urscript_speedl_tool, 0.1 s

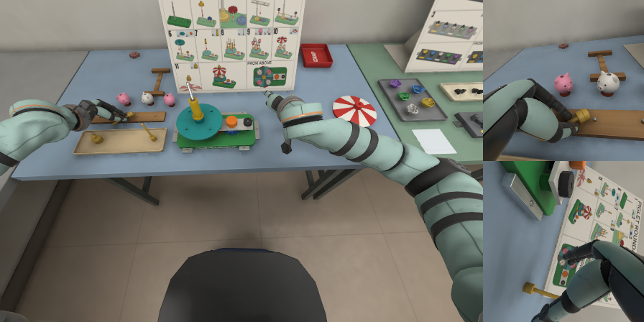R 125 381 388, 48 65 59, -74 -6 67, 81, tips 13 -10 103, 20 89 104, 6 90 105. L -380 419 383, 49 82 30, 52 0 -85, 1, tips 13 -29 104, 13 -49 106, 5 -37 58. Base. Head 1 46. Camera 440, 0 88 47, 100 0 0

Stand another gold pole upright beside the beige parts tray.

speedl(in_tool([0.000, 0.000, 0.000, 0.00, 0.00, 0.00]), a=5) # right
rq_move(0) # right
set_thumb([0.000, 0.000, 0.000]) # right
set_index([0.000, 0.000, 0.000]) # right
set_middle([0.000, 0.000, 0.000]) # right
speedl(in_tool([0.000, 0.000, 0.000, 0.00, 0.00, 0.00]), a=5) # left
rq_move(208) # left
set_thumb([-0.009, 0.009, 0.000]) # left
set_index([0.000, -0.017, 0.000]) # left
set_middle([0.000, 0.000, 0.000]) # left
set_base([0.000, 0.000, 0.00])
set_head([0.00, 0.00])
